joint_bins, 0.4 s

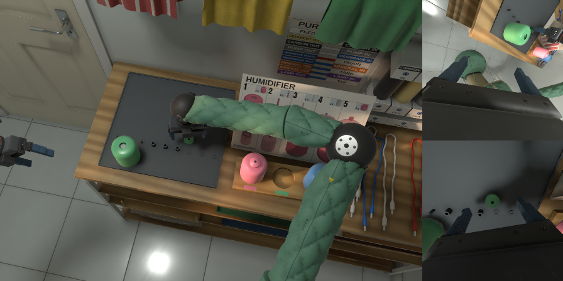R joints 127 30 -126 109 -64 67 -116, 717 -82 59, 0 0 -100, 0 -100 0, 99. L joints 77 75 -50 116 -55 91 -132, 605 369 217, 0 -58 -81, 0 -81 58, 104. Torso joints 451. Base. Camera 147 -117 1330, 39 -3 -92, -8 -100 0

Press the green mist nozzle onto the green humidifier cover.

125 129 127 129 126 125 129 136 128 128 128 128 128 128 128 241 128 128 128 128
